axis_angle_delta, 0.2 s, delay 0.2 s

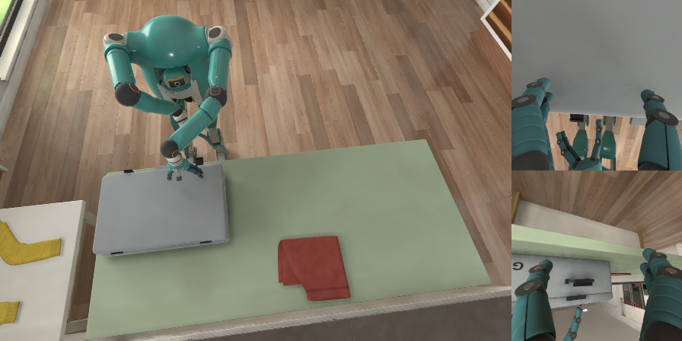R 393 63 46, 67 35 -65, -46 89 -1, 126, tips 0 -75 145, 12 74 146, -12 74 147. L 594 16 160, 6 1 -100, 2 -100 -1, 126, tips 0 75 145, 12 -74 146, -12 -74 147. Base. Camera 1104 289 1269, -41 5 -91, 11 99 0

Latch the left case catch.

right position: 0.0 -0.1 0.0; rotation: 0.91 0.41 0.09 0.1; index: 0.0 0.1 0.0; middle: 0.0 0.0 0.0
left position: 0.0 -0.1 0.0; rotation: 0.91 0.42 -0.01 0.1; thumb: 0.0 -0.1 0.1; index: 0.0 0.1 0.0; middle: 0.0 0.1 0.0
base: -0.1 4.3 0.0
